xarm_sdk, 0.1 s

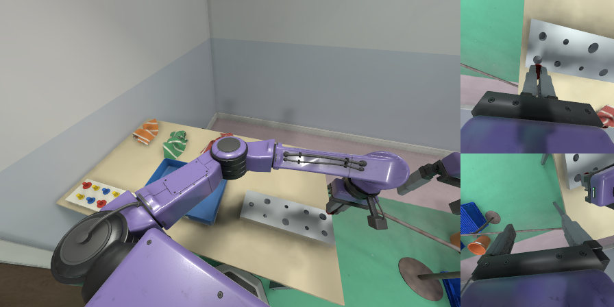R 498 -312 1040, 0 0 -100, 0 100 0, 94. L 448 -160 911, 0 0 -100, -21 98 0, 9. Base. Head 28 48. Camera 120 37 1391, 59 31 -74, 47 -88 0
right.set_servo_cartesian([497.7, -311.9, 1040.4, 180.0, 0.0, -180.0])
right.set_gripper_position(850)
left.set_servo_cartesian([447.8, -159.7, 910.6, 179.9, -0.2, -167.9])
left.set_gripper_position(82)
base.move(0.0, 0.0, 0.0)
head.move(28.0, 48.1)

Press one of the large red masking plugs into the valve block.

right.set_servo_cartesian([497.7, -311.8, 1040.4, 180.0, 0.0, -180.0])
left.set_servo_cartesian([447.9, -159.8, 904.4, 179.9, -0.2, -167.9])
left.set_gripper_position(4)
